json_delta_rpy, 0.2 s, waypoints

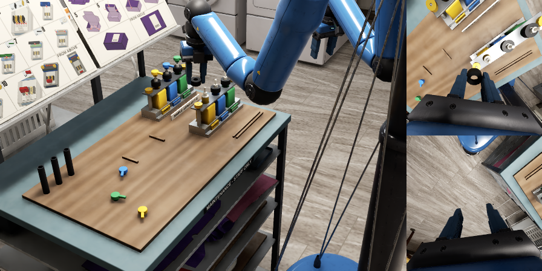R 300 -336 205, 14 -8 -99, 48 88 -1, 53. L 521 84 215, 9 -2 -100, -66 -75 -5, 33. Base. Camera -419 1220 941, 53 -66 -54, -79 -61 -3

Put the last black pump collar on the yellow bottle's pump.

{"right": {"position": {"x": 0.7, "y": 0.1, "z": 0.0}, "rotation": {"roll": -0.3, "pitch": -0.6, "yaw": 0.4}}, "left": {"position": {"x": -2.8, "y": -45.3, "z": -24.0}, "rotation": {"roll": 1.1, "pitch": 5.2, "yaw": 3.7}, "grip": 0.24}, "base": {"forward": -0.1, "left": 0.3, "turn_left": 0.0}}
